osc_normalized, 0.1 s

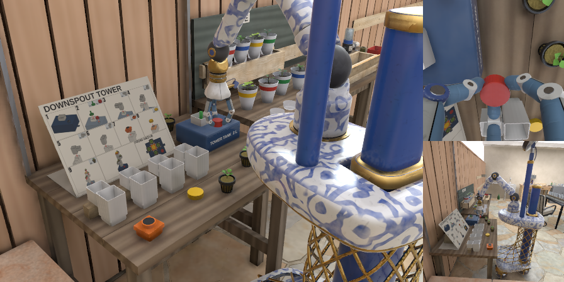R 489 65 139, 0 1 -100, -96 27 0, 30, tips 0 -21 145, 22 12 146, -20 12 146. Base. Camera -640 733 710, 78 -44 -45, -49 -87 0

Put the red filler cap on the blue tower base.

[0.097, -0.108, -0.003, -0.001, -0.003, 0.068, 0.78, 0.000, 0.000, 0.000, 0.000, 0.000, 0.000, 0.000, 0.000, 0.000, 0.000, 0.000, 0.000]
